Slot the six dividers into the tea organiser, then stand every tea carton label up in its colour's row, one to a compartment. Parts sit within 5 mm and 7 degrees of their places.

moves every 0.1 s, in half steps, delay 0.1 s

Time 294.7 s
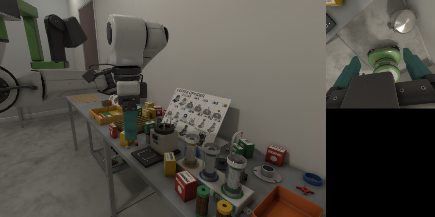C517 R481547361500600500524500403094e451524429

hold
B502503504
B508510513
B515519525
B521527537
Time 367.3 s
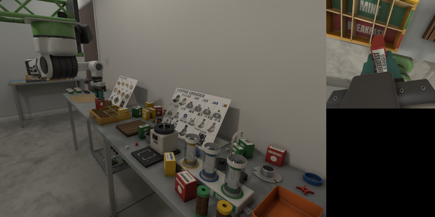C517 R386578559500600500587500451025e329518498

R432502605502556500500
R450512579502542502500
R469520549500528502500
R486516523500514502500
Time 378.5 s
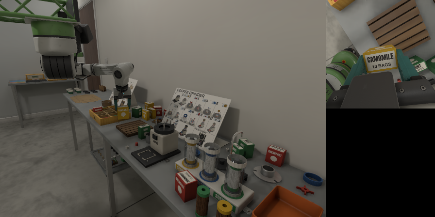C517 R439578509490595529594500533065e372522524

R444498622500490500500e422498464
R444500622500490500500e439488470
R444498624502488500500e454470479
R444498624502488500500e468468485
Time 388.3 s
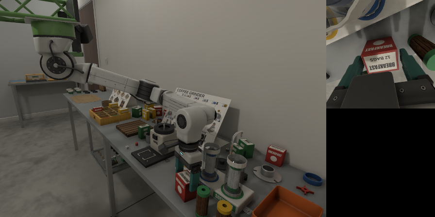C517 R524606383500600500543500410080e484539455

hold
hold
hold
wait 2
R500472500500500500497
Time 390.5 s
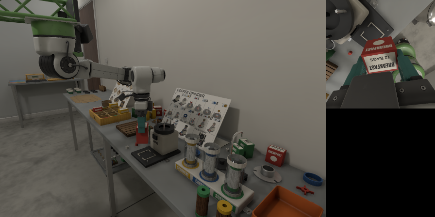C517 R478578436501600500500500400065e447528512

R416500605500524502500e339482560
R418502609500526502500e324476548
R420500609500526502500e316472531
R420500609500524500500
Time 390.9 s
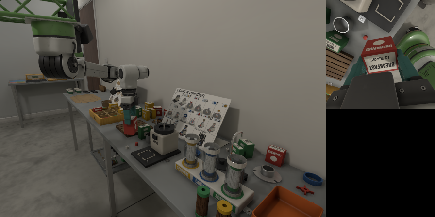C517 R460578458500600500482500402065e413526526

R422500608502524500500e314488487
R422500608502524502500e322496470
R422500608500526502500e336500452
R421498610500526500500e351496439
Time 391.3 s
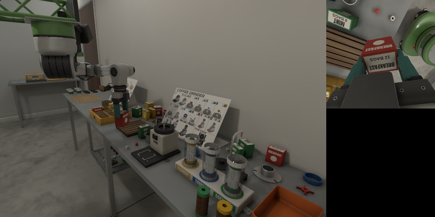C517 R444578481500600500465500406065e374523524

R422498608502526500500e375482438
R422500608502524500500
R422500608500524500500
R423498610500526500500
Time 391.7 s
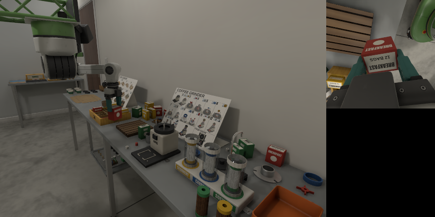C517 R428579504500600500449500414065e346520512

R424498608502526500500e449482457
R424500608502526500500e458480464
R422500608502526502500
R424500606502526502500
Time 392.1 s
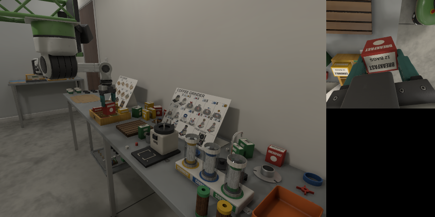C517 R412578528500600500434500425065e333517502

R432500599502524500500
R449510575500518500500
R469518547500510500500e502506502
R486514522502506500500e502502502
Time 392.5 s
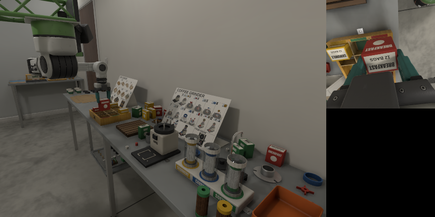C517 R397579548500600500423500436065e331517500

Re500498500
hold
hold
hold
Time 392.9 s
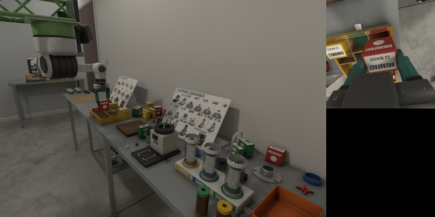C517 R396581551500600500421500438065e331517500

R502526500
R504554498
R502560498
R502552500
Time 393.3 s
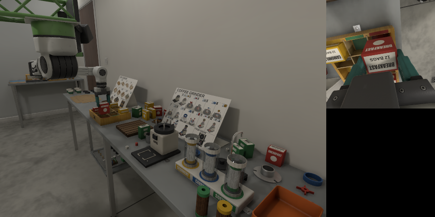C517 R396588550500600500421500439065e331520500

R500552500
R500556500e508526501
R500552498e506518501
R500540500e506518501
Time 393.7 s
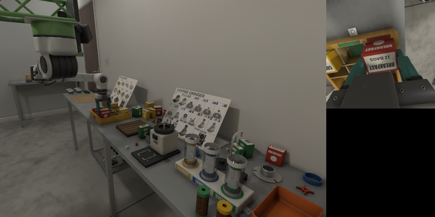C517 R396600551500600500421500438065e333527499

R500522500500500500500
hold
R500502500
hold
hold
R500502500500500500510
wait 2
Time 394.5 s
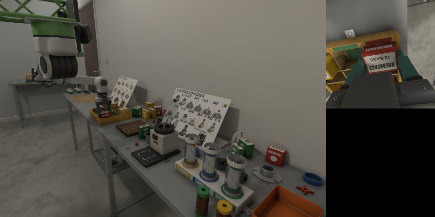C517 R396604551500600500421500439065e333529499

hold
hold
hold
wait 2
R500472498500500500489
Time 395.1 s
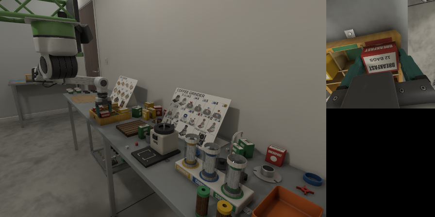C517 R396604551500600500421500439075e333529499

R505446493500494500500
R529444465500470500500
R554460434498442500500
R570478415498424500500e510526503
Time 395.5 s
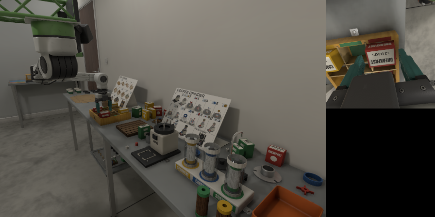C517 R398596548500600500427500432075e332526499

R575492406498418500500
R579500404500414500500
R579500404500412500500
R579500404500412500500
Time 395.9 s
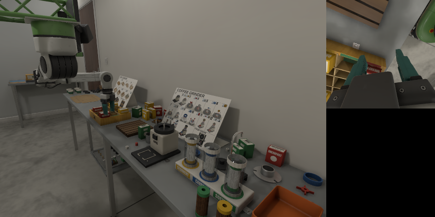C517 R414593529500600500476500403064e336533501

R579500404498412500500
R577500404498414500500e569556527
R575500406500414500500e579558526
R564500419500428500500e573536529
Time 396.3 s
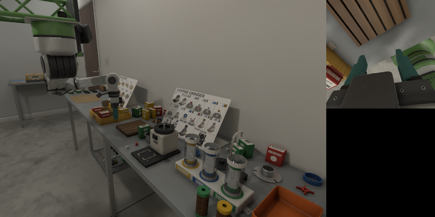C517 R430593508500600500538500407064e348544506

R548500441500446500500e558500534
R527498467498468500500e533484527
R511498487e513490513
R502500498500496498500e500498500
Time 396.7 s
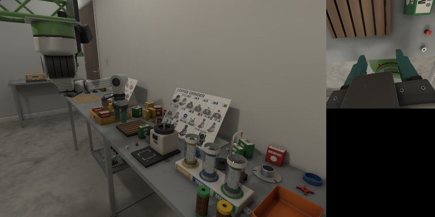C517 R440593495500600500571501430064e361547512

hold
R500500500500500500500
hold
B505497501
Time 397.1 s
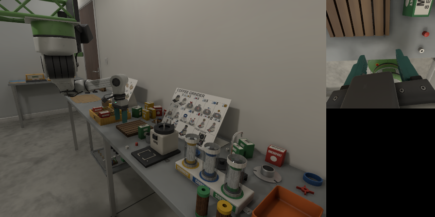C517 R440593495500600500573500431064e361547512

B511492501
B518487501
B524483501
B529479501
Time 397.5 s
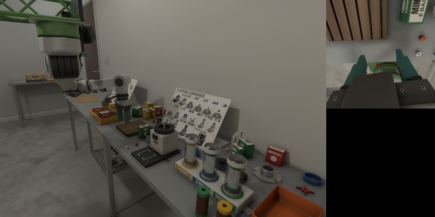C517 R446593495500600500573500431064e366547512

B533476501
B536473501
B539472502
B540472502
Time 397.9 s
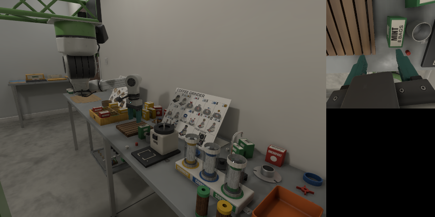C517 R463593496500600500573500431064e383547513

B539472501
B537473501
B534475501
B530478501
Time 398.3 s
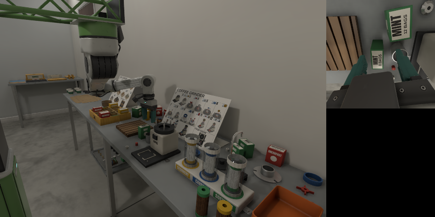C517 R484593497500600500573500432064e404547514

B525482501
B519487501
B512491501
B506496500
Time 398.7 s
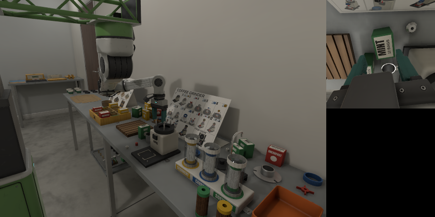C517 R497593498500600500573500432064e417547514

hold
hold
hold
hold
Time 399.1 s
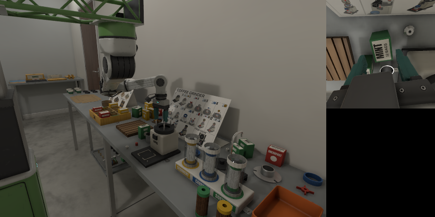C517 R499593498500600500573500432064e419547515

R502526498e499486506
R504550496500502500500e498488504
R502558498e498506496
R502552498e497518490
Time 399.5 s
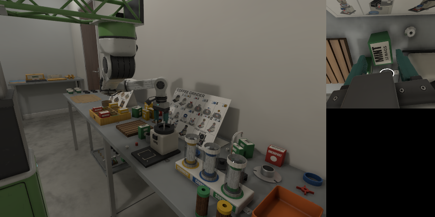C517 R499599498500600500573500432064e419545515

R500532498
hold
hold
R500498500500500500483
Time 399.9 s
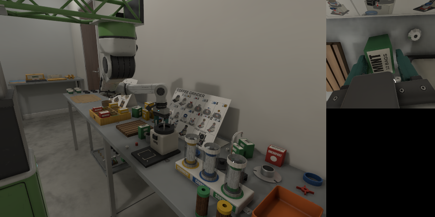C517 R499606498500600500573500431064e418548514

hold
hold
hold
R500500500
hold
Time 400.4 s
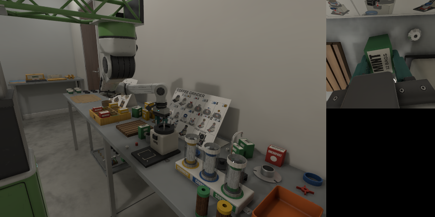C517 R499606498500600500573500431049e418548514

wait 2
R500472500500500500497
R500442500
R500414500
R494400503e501430530
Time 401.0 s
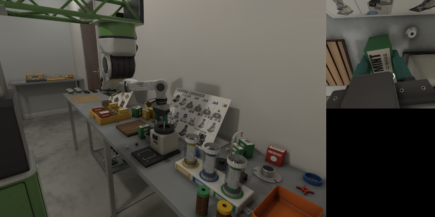C517 R499598498500600500573500431049e419545515

R472402519e472404521
R445418538500502500500e437414492
R419452556500504500500e401450456
R402480568500506500500e389474431
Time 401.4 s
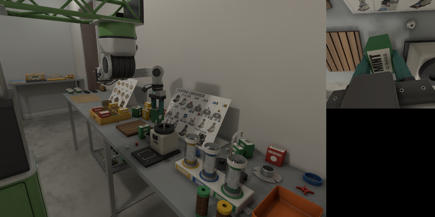C517 R492579503500600500572500431049e413529518

R395496575e391480420
R393500575500504500500e407482419
R391500575500506500500e426484423
R391500575500506500500e439484430
